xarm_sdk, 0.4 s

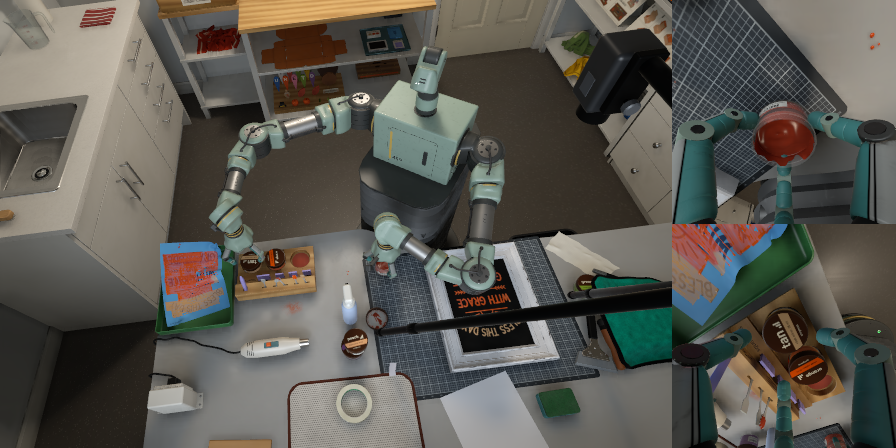R 600 -345 110, 0 0 -100, -92 39 0, 83, tips 0 -49 146, 43 24 147, -43 25 147. L 371 57 28, 0 0 -100, 37 -93 0, 59, tips 0 38 141, 32 -19 141, -32 -18 140. Base. Camera 945 308 1280, -43 -33 -84, -52 85 -7
right.set_servo_cartesian([599.9, -345.0, 109.7, 179.9, -0.3, -113.2])
right.set_gripper_position(497)
right.move_thumb(0.0, -49.2, 146.1)
right.move_index(43.3, 24.3, 146.6)
right.move_middle(-43.1, 24.9, 146.7)
left.set_servo_cartesian([371.3, 57.2, 28.3, 179.9, -0.1, 21.8])
left.set_gripper_position(351)
left.move_thumb(0.0, 37.7, 141.3)
left.move_index(32.2, -19.4, 140.6)
left.move_middle(-32.0, -18.0, 140.2)
base.move(0.0, 0.0, 0.0)

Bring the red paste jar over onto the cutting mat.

right.set_servo_cartesian([599.9, -343.4, 109.9, 180.0, -0.3, -113.2])
right.set_gripper_position(498)
right.move_thumb(0.0, -49.4, 146.1)
right.move_index(42.8, 24.0, 146.4)
right.move_middle(-43.4, 24.5, 146.7)
left.set_servo_cartesian([371.8, 58.7, 28.1, 179.9, -0.2, 21.8])
left.set_gripper_position(262)
left.move_thumb(0.0, 22.8, 136.3)
left.move_index(13.8, -8.8, 133.6)
left.move_middle(-15.4, -7.5, 134.0)
base.move(-0.1, 0.0, 0.0)
